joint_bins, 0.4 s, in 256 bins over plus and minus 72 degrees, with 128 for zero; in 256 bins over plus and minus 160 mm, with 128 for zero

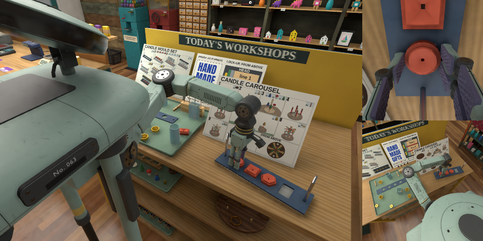R joints -9 107 86 110 73 88 4, 531 -340 36, 0 0 -100, -96 27 0, 50. Torso joints 619. Base. Camera -120 -442 652, 72 40 -56, 48 -88 -2

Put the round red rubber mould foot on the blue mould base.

128 128 128 128 128 128 128 144 128 128 128 128
